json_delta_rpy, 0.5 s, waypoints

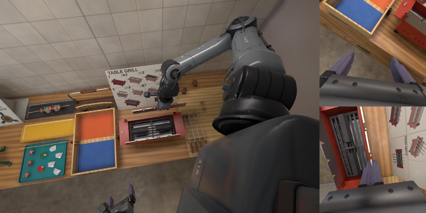R 283 -311 204, 18 11 -98, 50 -87 0, 3. L 295 149 181, 40 -37 -84, -61 -79 6, 94. Base. Head -69 69. Camera 180 -52 933, 13 -34 -93, -93 -36 0

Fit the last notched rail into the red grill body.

{"right": {"position": {"x": 40.3, "y": 47.7, "z": -14.5}, "rotation": {"roll": -0.1, "pitch": 0.0, "yaw": 0.1}, "grip": 0.00}, "left": {"position": {"x": 0.2, "y": -0.1, "z": 0.1}, "rotation": {"roll": -0.1, "pitch": 0.0, "yaw": -0.1}}, "base": {"forward": 0.2, "left": 0.1, "turn_left": 0.0}}
